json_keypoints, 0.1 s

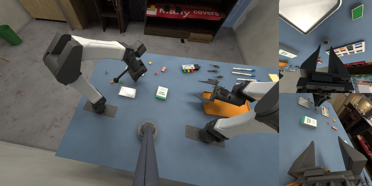R 272 -211 910, 34 87 -35, 78 -6 62, 75. L 298 154 837, 24 -26 -94, 76 65 1, 30. Camera -98 17 1426, 45 12 -88, 26 -97 0
{"right": {"points": [231.0, -315.9, 951.5, 235.0, -208.4, 880.3, 309.2, -213.9, 939.3]}, "left": {"points": [268.9, 185.7, 949.6, 316.6, 170.7, 837.6, 278.6, 138.0, 837.1]}}

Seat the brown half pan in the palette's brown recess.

{"right": {"points": [231.0, -316.0, 951.5, 234.9, -208.4, 880.3, 309.2, -214.0, 939.4]}, "left": {"points": [269.6, 185.4, 940.4, 316.8, 170.2, 828.2, 278.6, 137.7, 827.8]}}
